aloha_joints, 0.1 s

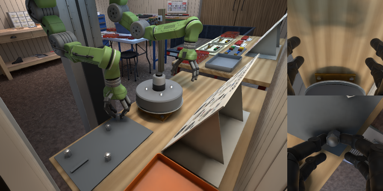R joints -1 -42 68 67 143 113 -65, 383 -191 22, 0 1 -100, -87 -49 -1, 14, tips 18 -17 147, 18 13 144, -18 23 147, -18 -24 147. L joints 9 -12 59 54 143 129 -56, 490 221 76, -1 -17 -99, 100 -4 -1, 110, tips 19 63 147, 18 -63 146, -18 -63 147, -18 62 147. Torso joints 778. Base. Camera 828 -533 450, -55 65 -53, 78 63 -5
[0.157, -0.218, 1.028, 0.948, 2.499, 2.252, -0.972, 0.87, 0.019, 0.063, 0.147, 0.018, -0.063, 0.146, -0.018, -0.063, 0.147, -0.018, 0.062, 0.147, -0.015, -0.729, 1.180, 1.165, 2.503, 1.967, -1.137, 0.11, 0.018, -0.017, 0.147, 0.018, 0.013, 0.144, -0.018, 0.023, 0.147, -0.018, -0.024, 0.147, 0.778, 0.000, 0.000, 0.000]

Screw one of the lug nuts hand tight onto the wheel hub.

[0.157, -0.218, 1.028, 0.948, 2.500, 2.251, -0.972, 0.87, 0.019, 0.063, 0.147, 0.018, -0.063, 0.146, -0.018, -0.063, 0.147, -0.018, 0.062, 0.147, -0.041, -0.769, 1.268, 1.171, 2.459, 2.049, -1.312, 0.00, 0.018, -0.009, 0.144, 0.018, 0.004, 0.140, -0.018, 0.023, 0.147, -0.018, -0.023, 0.147, 0.778, 0.000, 0.000, -0.001]
